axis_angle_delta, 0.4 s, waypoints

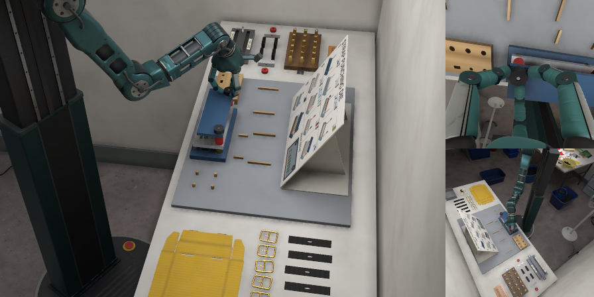R 208 458 126, 0 -1 -100, 15 -99 1, 31, tips 0 -26 152, 21 12 152, -19 11 152. Base. Camera 1226 -784 1358, -47 56 -68, 77 63 -2

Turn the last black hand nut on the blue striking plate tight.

position: 0.3 0.3 0.1; rotation: 0.02 0.00 1.00 20.3; gripper: 2.6; thumb: 0.0 0.2 0.0; index: -0.4 -0.2 0.1; middle: -0.1 0.1 0.1
base: 0.0 0.0 0.0
